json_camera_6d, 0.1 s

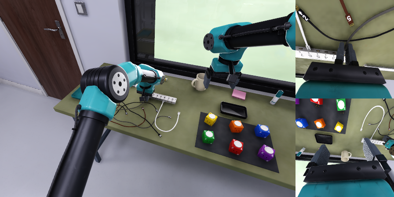R 290 -60 624, 1 73 68, -100 -1 2, 94. L -10 -4 949, 3 69 72, -94 -24 26, 9. Camera 676, -1 -73 -68
{"right": {"position": [0.290, -0.060, 0.624], "rotation": [-0.026, 0.684, -0.729, -1.000, -0.013, 0.024], "gripper": 0.094}, "left": {"position": [-0.010, -0.004, 0.949], "rotation": [-0.353, 0.680, -0.643, -0.935, -0.236, 0.265], "gripper": 0.009}}

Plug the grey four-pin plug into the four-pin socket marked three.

{"right": {"position": [0.290, -0.060, 0.624], "rotation": [-0.026, 0.684, -0.729, -1.000, -0.013, 0.024], "gripper": 0.094}, "left": {"position": [0.013, 0.006, 0.947], "rotation": [-0.353, 0.679, -0.644, -0.935, -0.235, 0.265], "gripper": 0.000}}
